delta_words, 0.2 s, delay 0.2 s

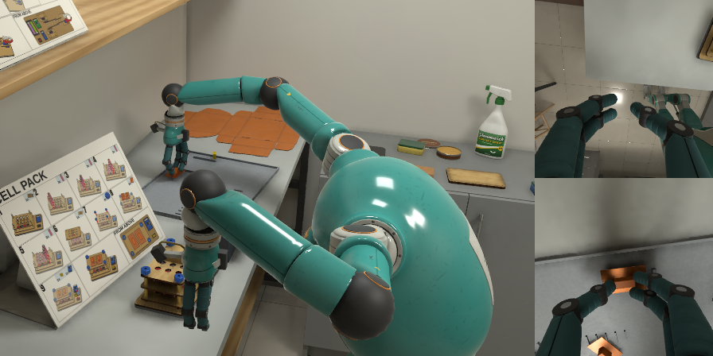R -237 824 1860, 1 100 4, 40 -4 92, 20, tips 0 -19 145, 12 21 147, -12 15 145. L -76 687 935, 0 100 0, 14 0 99, 17, tips 0 18 145, 12 -17 146, -12 -17 147. Base. Camera 858, 2 41 91, 100 -6 0

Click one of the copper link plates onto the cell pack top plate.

R right 9 up 34 near 63 ccw 11 close 15t500506498i500492498m500499500 L right 0 open 1t500500500i500500500m500501500
